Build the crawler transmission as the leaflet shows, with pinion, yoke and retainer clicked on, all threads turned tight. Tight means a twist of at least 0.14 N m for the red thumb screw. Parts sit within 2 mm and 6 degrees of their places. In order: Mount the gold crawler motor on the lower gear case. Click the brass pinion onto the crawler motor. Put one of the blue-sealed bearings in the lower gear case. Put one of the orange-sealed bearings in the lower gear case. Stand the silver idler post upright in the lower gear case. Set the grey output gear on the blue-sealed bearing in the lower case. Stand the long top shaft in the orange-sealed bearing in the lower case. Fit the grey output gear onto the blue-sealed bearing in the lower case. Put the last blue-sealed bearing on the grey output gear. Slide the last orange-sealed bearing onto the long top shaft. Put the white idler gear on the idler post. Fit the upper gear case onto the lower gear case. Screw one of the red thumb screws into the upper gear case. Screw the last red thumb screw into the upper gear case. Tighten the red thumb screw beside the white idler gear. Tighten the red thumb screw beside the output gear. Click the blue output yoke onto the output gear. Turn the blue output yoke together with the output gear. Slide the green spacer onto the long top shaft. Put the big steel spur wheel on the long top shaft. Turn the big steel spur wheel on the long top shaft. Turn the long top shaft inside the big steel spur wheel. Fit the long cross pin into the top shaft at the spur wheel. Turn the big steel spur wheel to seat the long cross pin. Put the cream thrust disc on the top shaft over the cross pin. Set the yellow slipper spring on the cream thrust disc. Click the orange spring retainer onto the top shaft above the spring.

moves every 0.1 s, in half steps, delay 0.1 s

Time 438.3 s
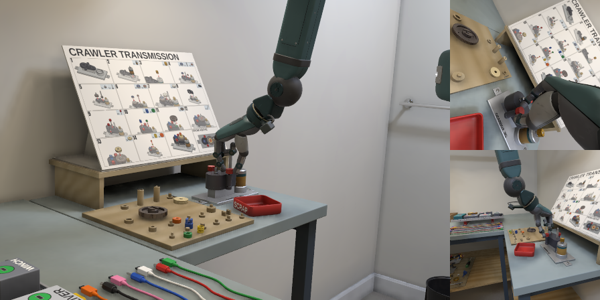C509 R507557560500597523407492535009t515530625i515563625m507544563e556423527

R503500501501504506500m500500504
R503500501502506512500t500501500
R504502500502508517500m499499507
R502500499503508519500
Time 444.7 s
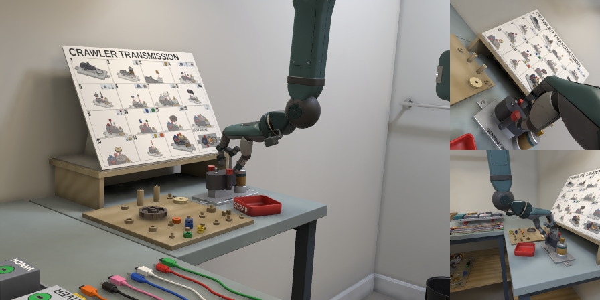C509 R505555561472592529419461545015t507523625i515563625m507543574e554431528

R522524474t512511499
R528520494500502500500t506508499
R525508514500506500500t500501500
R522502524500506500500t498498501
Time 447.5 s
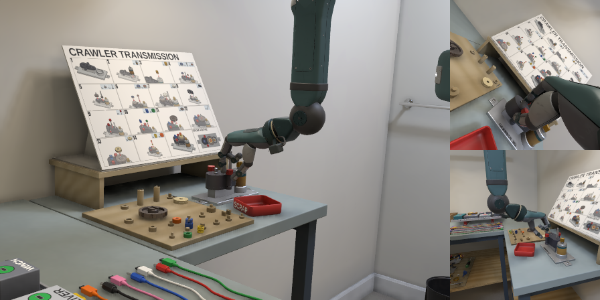C509 R508559557472591529419461544006t519533624i516565625m507543574e553433529

R523500526498508501500t497497500
R518500517i499492499
R511500508500502500500i500492499
R503500501i500494499
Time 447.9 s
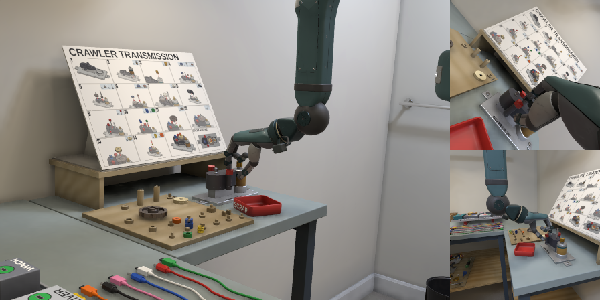C509 R511559561473592529421461548008t516530624i515564626m507543574e555433532

hold
R496498502
R481486510
R465476514500498500500
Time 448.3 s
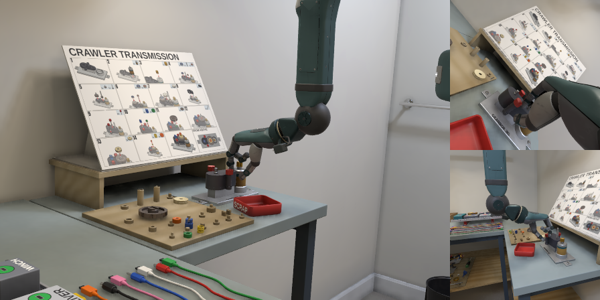C509 R511559562473592530421461548007t516530624i515561625m507543574e555433531

R465480503500496500500i500501500
R476492485500494500500i500502500
R481498476500494500500t502504500i500503501
R485502472500494500500t506506500
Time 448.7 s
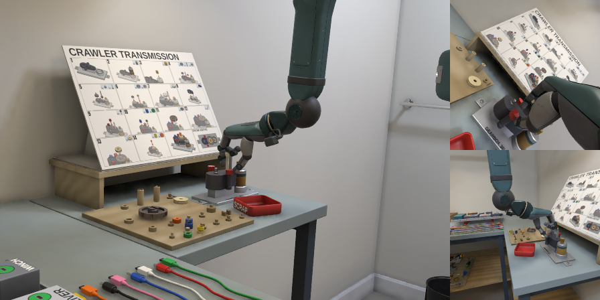C509 R505556562472592529420461546013t509525624i516561625m507543574e554431529

R503512471t509509499
R523524476t511512499
R529520496500504500500t505508499
R525508514500506500500t500501500
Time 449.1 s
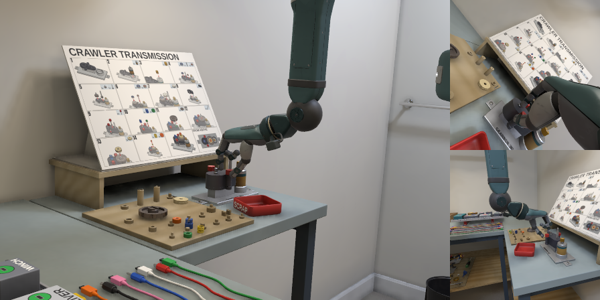C509 R507558556472592528419461544006t517532624i516563626m507543574e553433529

R521502523500506500500t498498500
R520500528500508500500i499495498
R500488530t498498500i499492498
R477476524500502500500i500492498
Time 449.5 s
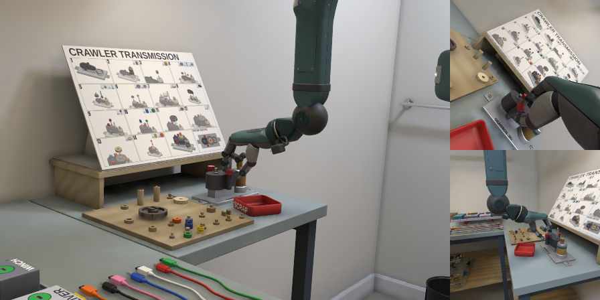C509 R510559561473592529421461547008t516531624i515566626m507543574e555433531

R466480505500496500500i500497499
R475492486500494500500i500501500
R481498476500494500500
R485502472500494500500t507505500
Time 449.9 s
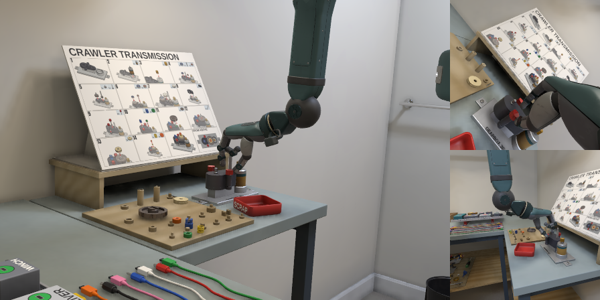C509 R505556562472592529420461546012t508526624i515562625m507543574e554431529

R504512470t511507500
R522524474t514510499
R528522494500502500500t507508499
R526508515500506500500t500501500
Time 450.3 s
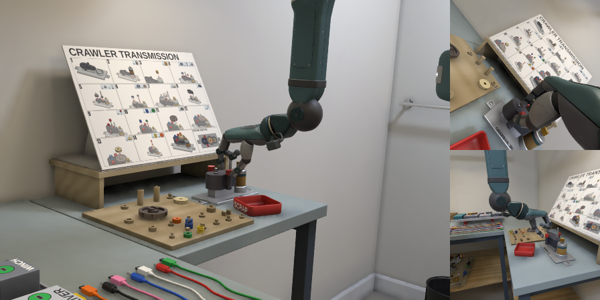C509 R507558556472592528419462544007t518531624i515563625m507543574e553433529

R522502524498508501500t497499500
R520498528498508501500i499495499
R500486530500504500500t498498500i500492499
R477476524i500492499
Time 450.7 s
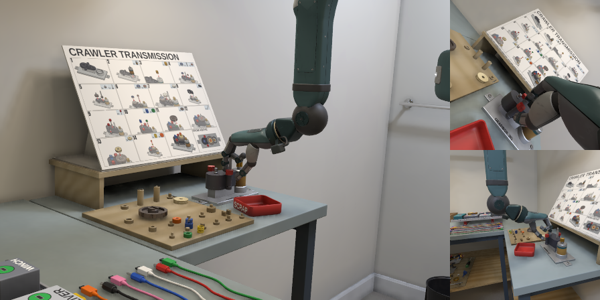C509 R510559561473592529421461548008t516531624i515566626m507543574e555432531

R466482505500496500500i500497500
R475492486500494500500i500501500
R481498476500494500500t502503500
R485502472500494500500t506505500
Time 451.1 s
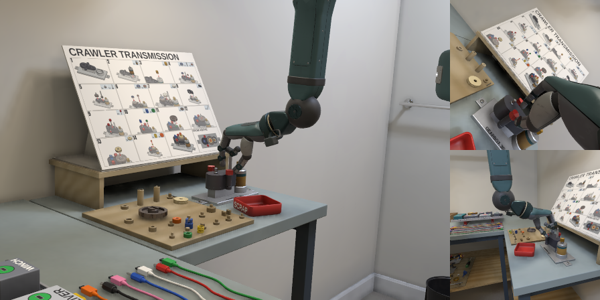C509 R505556562472592529420461546012t509525624i515562625m507543574e554431529

R504512470t510508500
R522524474t513511499
R528522494500502500500t507508499
R525508514500506500500t500501500
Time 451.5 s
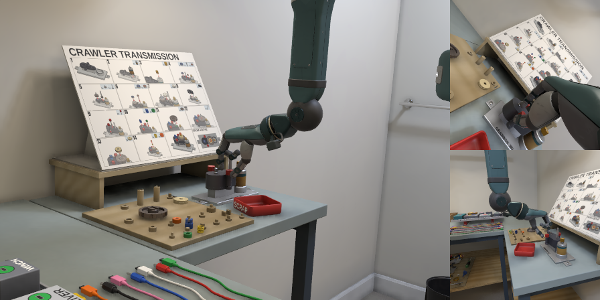C509 R507558556472592528419462544006t518532624i515563625m507543574e553433529

R522502524500508500500t497498500
R518498529500508500500i499495499
R500488530i499492498
R477476526i500492498
